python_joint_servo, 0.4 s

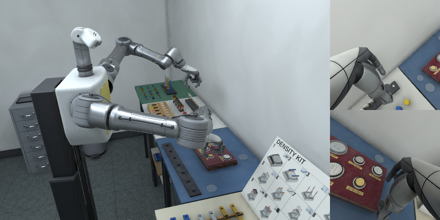R joints 76 37 -84 100 -139 69 -94, 608 -21 78, 1 0 -100, 100 8 1, 33, tips 14 17 125, 17 85 126, 7 47 80, -11 44 71. L joints 63 98 -68 129 64 -52 58, 580 410 292, 0 -1 -100, -100 2 0, 14, tips 16 -29 123, 18 -72 124, 7 -47 80, -11 -44 71. Torso joints 776. Base. Camera 335 -1167 851, 4 91 -40, 100 -7 -6
right.servo_j([1.326, 0.647, -1.472, 1.740, -2.422, 1.203, -1.638])
right.gripper.move(0.033)
right.move_thumb(0.014, 0.017, 0.125)
right.move_index(0.017, 0.085, 0.126)
right.move_middle(0.007, 0.047, 0.080)
right.move_ring(-0.011, 0.044, 0.071)
left.servo_j([1.100, 1.716, -1.181, 2.246, 1.121, -0.916, 1.020])
left.gripper.move(0.014)
left.move_thumb(0.016, -0.029, 0.123)
left.move_index(0.018, -0.072, 0.124)
left.move_middle(0.007, -0.047, 0.080)
left.move_ring(-0.011, -0.044, 0.071)
torso.move(0.776)
base.move(0.000, 0.000, 0.000)

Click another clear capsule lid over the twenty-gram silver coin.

right.servo_j([1.248, 0.871, -1.494, 1.931, -2.486, 1.211, -1.559])
right.move_thumb(0.014, 0.016, 0.125)
right.move_index(0.017, 0.086, 0.126)
right.move_middle(0.007, 0.047, 0.081)
left.servo_j([1.098, 1.715, -1.182, 2.245, 1.117, -0.915, 1.021])
left.gripper.move(0.015)
left.move_thumb(0.016, -0.030, 0.123)
left.move_index(0.017, -0.072, 0.124)
torso.move(0.777)
